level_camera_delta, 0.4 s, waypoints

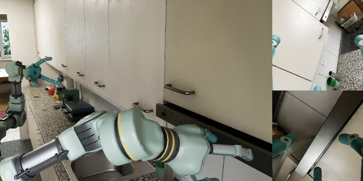R 179 249 468, 82 39 43, 34 -92 18, 88, tips 0 -52 147, 45 26 147, -45 26 147. L -423 198 1186, 89 7 -46, -44 41 -80, 142, tips 0 82 147, 71 -41 147, -71 -41 147. Camera 1747, 0 22 98, 100 0 0

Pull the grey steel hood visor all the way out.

R579503533516500470501t500499500i501500500m499500500 L501500500
